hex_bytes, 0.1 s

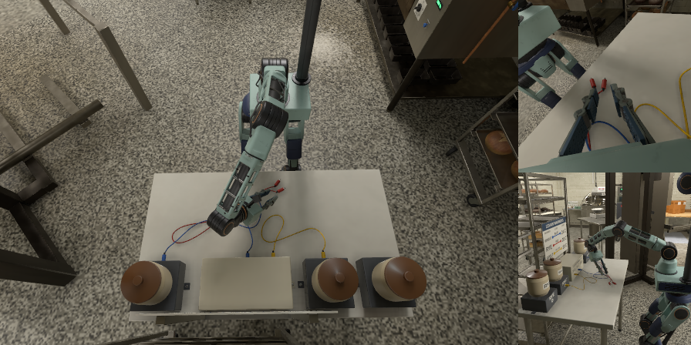R 24 1014 403, 56 61 56, 70 0 -71, 29. Base. Camera 1092, -1 89 45, 100 2 0

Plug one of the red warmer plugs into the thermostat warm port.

7F37C885087B7F5793CA6800800800
